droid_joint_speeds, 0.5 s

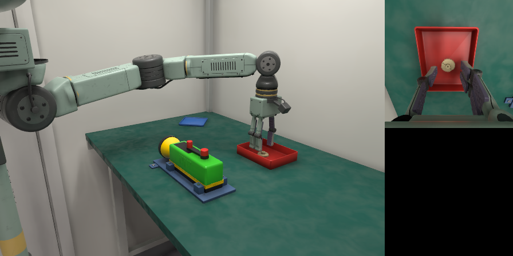R joints 3 98 90 63 83 93 41, 758 -368 48, 0 0 -100, -95 30 0, 51. Torso joints 600. Base. Camera -29 -739 376, 73 61 -31, 64 -77 -2

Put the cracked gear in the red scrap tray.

[-0.22, 0.22, -0.19, 0.37, -0.19, 0.18, -0.20, 0.33, 0.000, 0.000, 0.000, 0.000]
